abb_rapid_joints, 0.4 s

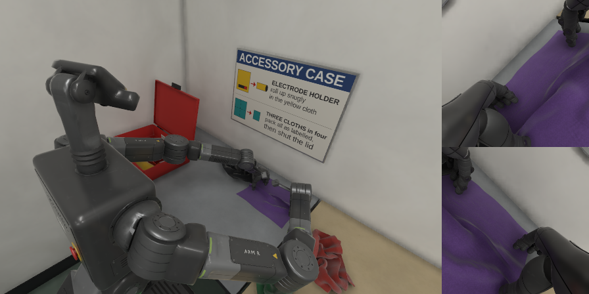R joints 63 43 -64 70 57 -51 19, 638 -306 817, 1 0 -100, 99 13 1, 71, tips 14 8 127, 20 91 128, 4 97 126, -13 98 122, -27 97 106. L joints 79 -15 -93 27 59 -47 41, 651 -115 816, 0 0 -100, -97 24 0, 63, tips 14 -12 126, 21 -88 127, 4 -93 125, -12 -94 122, -28 -95 107. Torso joints 275. Base. Camera -91 -469 1559, 64 54 -55, 67 -74 5
T_ROB_R: MoveAbsJ [63.5,42.9,-64.4,69.7,56.9,-50.5,19.4], vmax, fine, tool0;
T_ROB_R: g_MoveTo 70.5;
T_ROB_R: Set_thumb [14.3,8.4,126.6];
T_ROB_R: Set_index [20.3,91.2,127.9];
T_ROB_R: Set_middle [3.8,96.6,126.1];
T_ROB_R: Set_ring [-12.7,97.9,121.7];
T_ROB_R: Set_little [-27.4,97.2,105.9];
T_ROB_L: MoveAbsJ [78.9,-15.4,-93.2,27.3,59.2,-47.3,41.4], vmax, fine, tool0;
T_ROB_L: g_MoveTo 63.3;
T_ROB_L: Set_thumb [14.4,-11.8,126.0];
T_ROB_L: Set_index [20.7,-87.7,127.0];
T_ROB_L: Set_middle [4.2,-92.5,125.3];
T_ROB_L: Set_ring [-12.3,-93.8,122.0];
T_ROB_L: Set_little [-28.2,-95.2,106.8];
Set_torso [274.8];
Set_base [0.0,0.0,0.0];

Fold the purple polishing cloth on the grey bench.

T_ROB_R: MoveAbsJ [63.2,42.7,-64.4,69.3,56.9,-50.1,19.3], vmax, fine, tool0;
T_ROB_R: g_MoveTo 55.6;
T_ROB_R: Set_thumb [15.5,20.7,124.8];
T_ROB_R: Set_index [20.2,87.3,127.4];
T_ROB_R: Set_middle [3.9,92.2,125.6];
T_ROB_R: Set_ring [-12.7,93.5,121.7];
T_ROB_R: Set_little [-27.6,94.4,107.1];
T_ROB_L: MoveAbsJ [78.5,-15.7,-93.1,26.2,59.3,-46.7,40.7], vmax, fine, tool0;
T_ROB_L: g_MoveTo 40.6;
T_ROB_L: Set_thumb [15.5,-27.3,123.0];
T_ROB_L: Set_index [20.7,-77.8,125.5];
T_ROB_L: Set_middle [4.2,-83.1,125.0];
T_ROB_L: Set_ring [-12.3,-83.7,122.0];
T_ROB_L: Set_little [-27.7,-85.5,109.3];
Set_base [0.1,0.0,0.0];
